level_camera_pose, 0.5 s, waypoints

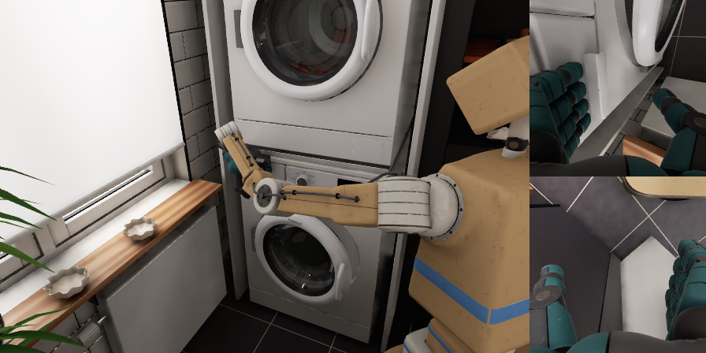R 633 930 1035, 0 100 0, -95 0 -31, 156, tips 0 -96 181, 43 93 184, 14 93 184, -14 93 184, -43 93 184. L -76 645 1239, 23 86 45, -39 50 -77, 97, tips 0 66 180, 43 -57 184, 14 -57 184, -14 -57 184, -43 -57 184. Camera 1424, -2 46 89, 100 5 0
R658732509500600500405500469156t500500500i500500500m500500500r500500500l500500500 L481661560523586545461550423097t500500500i500500500m500500500r500500500l500500500

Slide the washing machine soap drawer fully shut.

R658733509500600500405500469156 L479662556522587544462550422128t500511500i500475498m500477498r500477498l500477498
